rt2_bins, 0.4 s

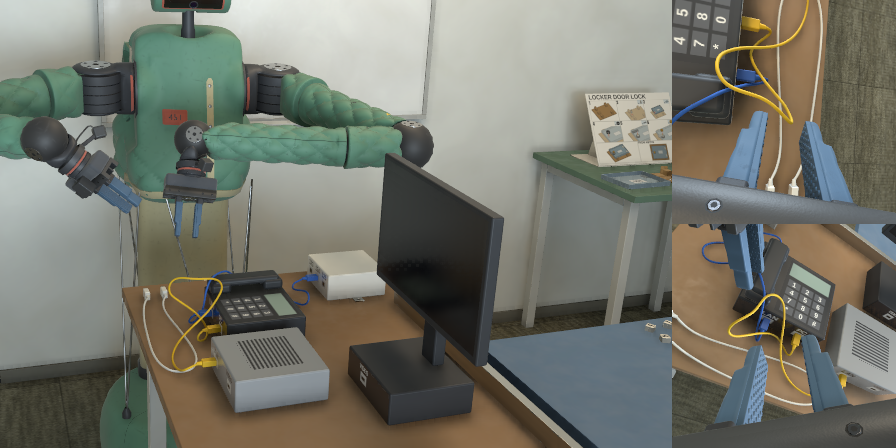R 720 -185 281, 0 76 -65, 68 47 56, 29. L 659 -64 195, 49 -13 -86, -1 -99 14, 27. Base. Camera 2467 -237 828, -91 26 -32, 25 97 5

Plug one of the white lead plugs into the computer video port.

0 75 110 168 137 94 156 188 63 97 104 139 131 139 192 128 128 128
